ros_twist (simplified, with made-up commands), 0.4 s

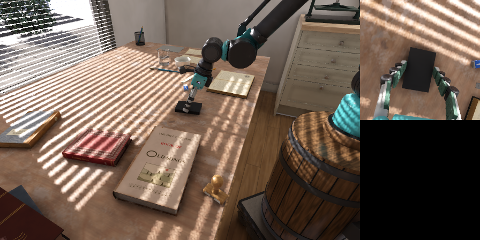R 585 488 782, 22 26 -94, 83 -56 4, 72. Camera -128 788 1240, 77 -28 -58, -35 -94 -1

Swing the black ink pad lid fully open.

twist: {linear: {x: -0.013, y: 0.009, z: 0.018}, angular: {x: -0.34, y: -0.50, z: 0.00}}
gripper: {position: 0.067}
